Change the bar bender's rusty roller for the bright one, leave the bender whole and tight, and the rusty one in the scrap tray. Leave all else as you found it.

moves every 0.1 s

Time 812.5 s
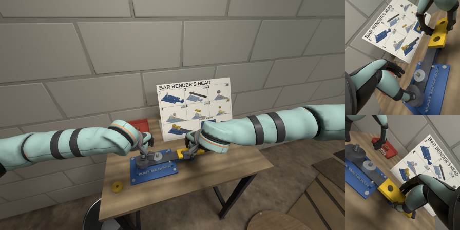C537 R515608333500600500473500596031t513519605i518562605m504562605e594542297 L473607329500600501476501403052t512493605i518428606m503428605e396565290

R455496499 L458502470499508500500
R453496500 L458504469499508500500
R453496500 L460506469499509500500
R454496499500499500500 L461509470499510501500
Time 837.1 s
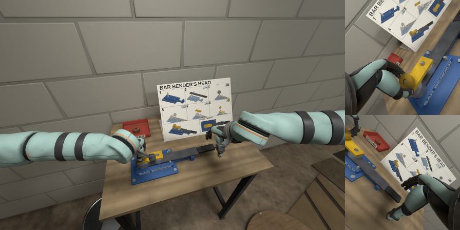C537 R538601334500600500473500596071t513498605i518581606m504581605e612538283 L468616332499600500492499400034t514484604i518436605m503437605e397560291

L500499499500555500500t500489498i500508499m500502500
L500499498499554499500t500488498
L500499498499552499500t501482496i500512498m500505499
L500499499499550499500t501478495i499516497m501507498
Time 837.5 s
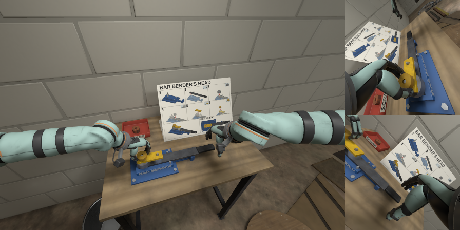C537 R538601333500600500473500596071t513498605i518581606m504581605e612538283 L468616332499600500422499437035t513484604i518436605m503437605e387558283

L500498500500550499500t502478494i499516496
L501498499500552499500t502477494i499518496m501509498
L501498499499553499500t501477494m500509498
L501498499499553500500t500483496i500513497m500506498
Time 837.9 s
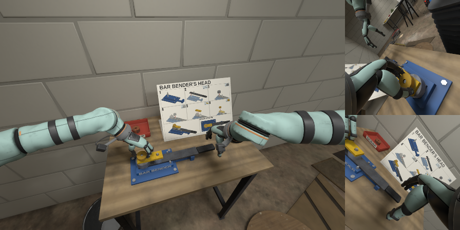C537 R538601333500600500473500596071t513498605i518581606m504581605e612538283 L468616332500600500401500510034t514484604i517437605m503438605e391562287

L501498498500549500500t500494499i500504499m500502499
L501498498500538500500t500500499i500499500m501499500
L500498498500507500500t500501500i500498500m501498500
L500498498500475501500t500501500i500498500m500497500
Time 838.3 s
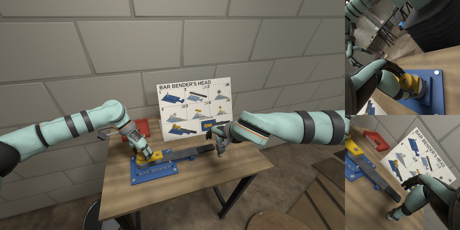C537 R538601333499600500473500596071t513498605i518581606m504581605e611538282 L468616332500600501408500539039t513487604i518435605m504436605e399565292

L499498498500457501500t500501500i500497500m500497500e476491483
L499499498500449501500t500504500i500496500m500495500
L499499498500447500500m500497500
L500499498500448499500m500498500
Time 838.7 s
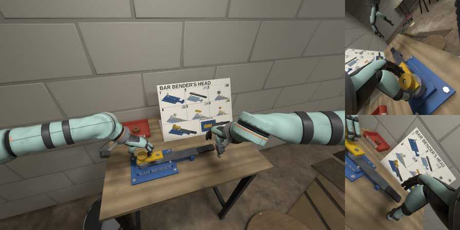C537 R538601334500600500473500596071t513498605i518581606m504581605e612538283 L468617333499600500406499465046t513490604i518431605m504432605e389559285

L501499498500449499500t500501500
L501499498500450500500
L501498499501449500500
L501497500502446500500t500498500i500501500m500501500
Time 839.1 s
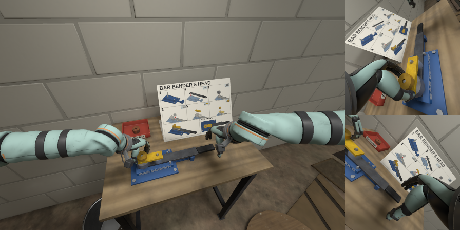C537 R538601334500600500473500596071t513498605i518581606m504581605e612538283 L468617332500600498458498409047t513491604i518431605m504431605e389556285

L501497500502445500500t500494500i500505500m500505500
L501498500501445500500
L501498500501449501500i500505500m500504500e540492527
L501497500501456502500t499496500i500501500m500504500
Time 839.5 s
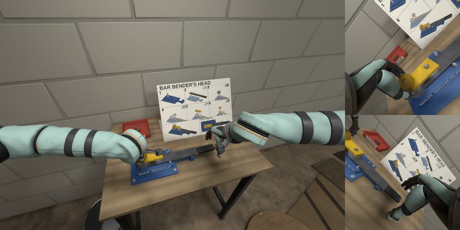C537 R538601334500600500473500596071t513498605i518581606m504581605e612538283 L468617332502600499534499406038t513486604i518435605m504435605e402556295

L500497499501483502500t500489498i500507499
L499498498501517502500t502474493i499517496m500508498
L498498498500539501500t504466488i499523494m500511496
L498498499500550500500t503473492i499519496m501510497
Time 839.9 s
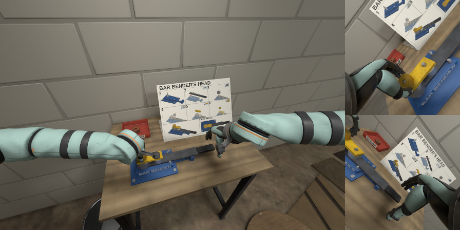C537 R538601334499600500473500596071t513498605i518581606m504581605e612538283 L468617332500600499505499400034t514483604i518436605m503437605e399557293

L499499499501554499500t502472491i499520495m501510497
L499499499500555500500
L499499499500553500500t501474492i499518496
L499499499500551499500t500479494i499515497m501507498
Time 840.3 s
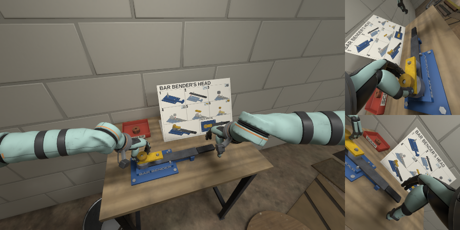C537 R538601334500600500473500596071t513498605i518581606m504581605e612538283 L468617332499600499430499429034t514483604i518436605m503436605e388557284

L499499500500550499500t499484496i500512498m501506499
L499499501500549499500t499486497i500510498m501505499
L500498500500550499500t499488498i500509499m501504499
L501498500499552500500t499489498
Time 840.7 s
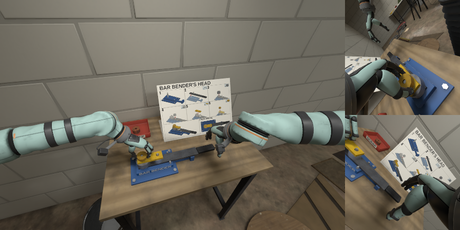C537 R538601334500600500473500596071t513498605i518581606m504581605e612538283 L468617333499600501400499497035t514484604i519436605m503436605e390560286

L501498500499552500500t499493499i499505499m500503499
L501498499499547499500t500498500i500501500m500501500
L501498499500530500500t500501500i500499500m500499500
L501498499500497501500i500498500m500498500
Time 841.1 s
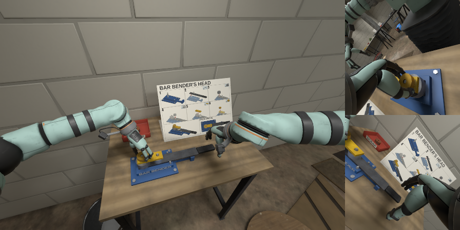C537 R538602334500600500473500596071t513498605i518581606m504581605e612538283 L468617333500600500412500547038t515486605i519434606m503436605e400565293

L500498498500468501500t499501500i500498500m500497500e481493488
L499498498500453500500t500501500i500497500m500497500
L499499498500448500500t500506500i500496500m500496500
L500499498500448500500i500498500m500498500
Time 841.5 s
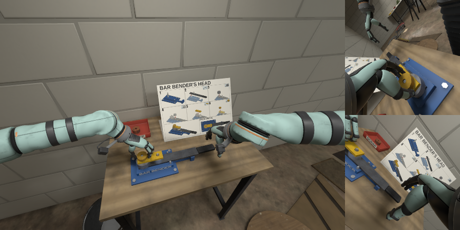C537 R538601334500600500473500596071t513498605i518581606m504581605e612538283 L468617333498600500402498479045t514489605i518431606m503432605e391560286

L501498499501450499500t499503500i499499500
L501498498501452499500
L501498498500453500500
L501498499500450500500
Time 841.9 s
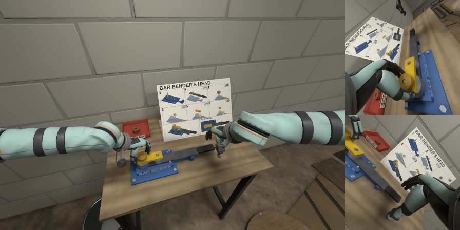C537 R538601334500600500473500596071t513498605i518581606m504581605e612538283 L468617332499600498442498419047t513491605i518430606m503431605e388554284

L500498500501446500500t500498500i500501500m500502500
L500498500502445500500t500495500i500505500m500505500
L501498500502445501500t500495500
L501498500501450501500t500495500i500505500m500505500e541491527
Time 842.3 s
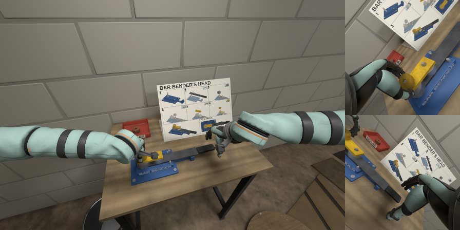C537 R538601334500600500473500596071t513498605i518581606m504581605e612538283 L468617332501600499520499402039t513487605i518434606m503435605e399555293

L501498499501458502500t500496500i500499500m500504500
L500497499501486502500i500503500m501501500
L499497499501520501500t501480495i500514497m501507498
L498498498500541501500t503466488i499524493m501512496
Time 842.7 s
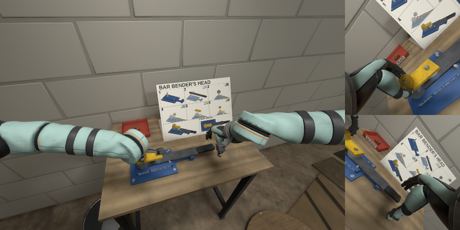C537 R538601333499600500473500596071t513498605i518581606m504581605e611538282 L468616332500600500522500402034t514484604i518437605m504436605e403553295

L498499498500551501500t503464485i499524492m500514495
L498499499500554500500t502467488i499523493m500515496
L498499499500555500500t500472490i500520494m501513496
L498499499500553500500t499477493i500517496m501510498e484491485
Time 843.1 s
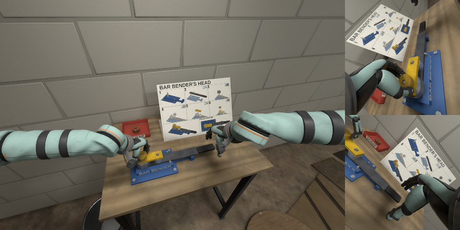C537 R538601334500600500473500596071t513498605i518581606m504581605e612538283 L468616332499600499443499418033t515483604i518437605m503437605e389556286

L498499500500549499500t498483495i499513497m501508498
L498499501500547499500t498489498i499509499m500506499e500502500
L499499501500548500500t498491498i499507499m500505499e505519505
L499499501499550500500t497494499i500505499m500504499
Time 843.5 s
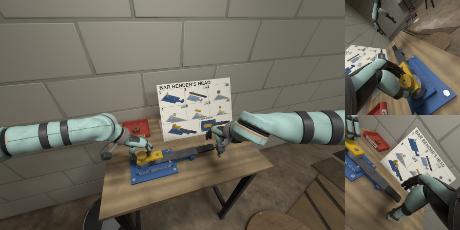C537 R538601334500600500473500596071t513498605i518581606m504581605e612538283 L468616332498600501403499477035t514484604i518437605m503437605e388557285

L499499501499553499500t497492499
L500498500499552499500t498495500i500503500m500503500
L500498500499547499500t500499500i500501500m500501500
L501498500500537500500t500501500i499500500m500499500
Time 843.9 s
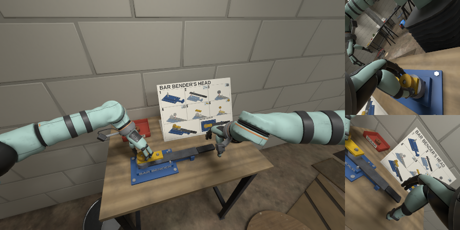C537 R538601334500600500473500596071t513498605i518581606m504581605e612538283 L468616332501600500412501548036t515485605i518436605m503436606e398564292

L501498500500519500500t500501500i500499500m500499500
Lt499502500i500498500m500498500
L500498498500501501500t499502500i500498500m500497500
Lt499505500i500495500m500495500
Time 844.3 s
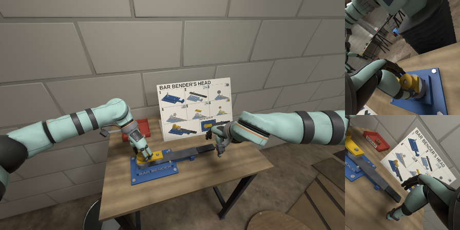C537 R538601333500600500473500596071t513498605i518581606m504581605e612538283 L468616332500600500418500557041t515488605i518434605m503434606e402564294

Lt498504500i500497500
L500499499t498502500
L500499499500494500500
L500499499500478500500
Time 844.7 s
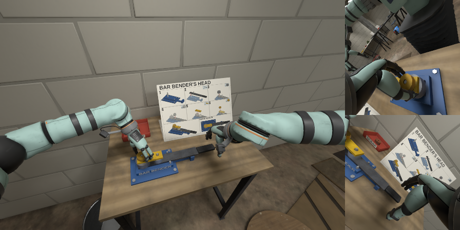C537 R538601333500600500473500596071t513498605i518581606m504581605e612538282 L468616332500600500413500549047t513491605i518431605m503431606e401564294

L499499499500462500500
L499499498500452500500e472489480
L499498498501448500500
L499498499501448500500
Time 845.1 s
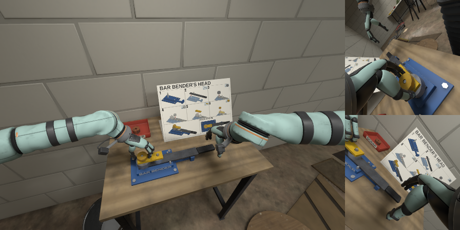C537 R538601334500600500473500596071t513498605i518581606m504581605e612538283 L468617333498600500402498479047t513491605i518431605m503431606e391560286

L500499499501450499500
L501499498501452499500
L501498498500453499500
L501497499501450499500
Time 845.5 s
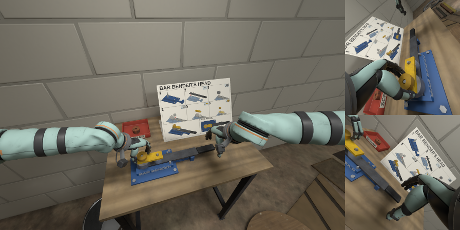C537 R538602334500600500473500596071t513498605i518581606m504581605e612538283 L468617332499600498442498419047t513491605i518431605m503431606e388554284

L500498499502447500500t500498500i500502500m501502500
L500498500501445500500t500495500i500505500m501506500
L501498500501445500500
L501498500501450501500t500496500i500505500m500506500e541491527
